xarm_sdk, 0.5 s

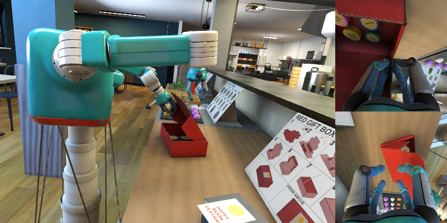R 474 -48 1023, 12 4 -99, -50 87 -2, 40, tips 0 -27 123, 27 0 123, 0 27 123, -27 0 123. L 430 135 900, 64 0 -77, -61 61 -51, 4, tips 0 11 121, 5 0 123, 0 -7 123, -10 0 121. Base. Camera 149 -870 1180, 23 94 -26, 97 -22 10
right.set_servo_cartesian([474.3, -47.6, 1023.2, -178.7, 7.1, -149.9])
right.set_gripper_position(272)
right.move_thumb(0.0, -27.1, 123.1)
right.move_index(26.8, 0.0, 122.9)
right.move_middle(0.0, 26.6, 123.0)
right.move_ring(-27.0, 0.0, 122.8)
left.set_servo_cartesian([429.6, 135.4, 899.6, -146.7, 22.9, -120.4])
left.set_gripper_position(30)
left.move_thumb(0.0, 11.2, 121.0)
left.move_index(5.3, 0.0, 123.2)
left.move_middle(0.0, -6.6, 122.7)
left.move_ring(-10.2, 0.0, 121.0)
base.move(0.0, 0.0, 0.0)

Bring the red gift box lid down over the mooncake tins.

right.set_servo_cartesian([487.9, 45.4, 1019.3, -175.4, 4.6, -136.1])
right.set_gripper_position(273)
right.move_thumb(0.0, -27.5, 122.6)
right.move_index(27.1, 0.0, 122.8)
right.move_middle(0.0, 26.7, 123.0)
right.move_ring(-26.8, 0.0, 122.8)
left.set_servo_cartesian([430.1, 135.2, 898.8, -146.7, 22.9, -120.3])
left.set_gripper_position(0)
left.move_thumb(1.0, 4.3, 117.8)
left.move_index(-12.2, 0.0, 111.7)
left.move_middle(0.0, 9.4, 112.7)
left.move_ring(-2.2, 4.0, 116.4)
base.move(-0.1, 0.0, 0.0)
